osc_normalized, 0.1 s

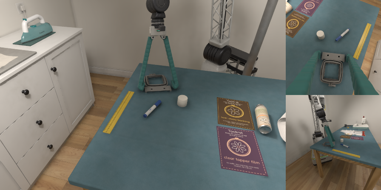R 693 170 25, 13 28 -95, 91 -42 0, 156. Camera 1196 888 613, -40 -70 -60, -87 50 -1

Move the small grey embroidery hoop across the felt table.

[0.000, 0.000, -0.003, 0.000, 0.000, 0.000, -0.65]
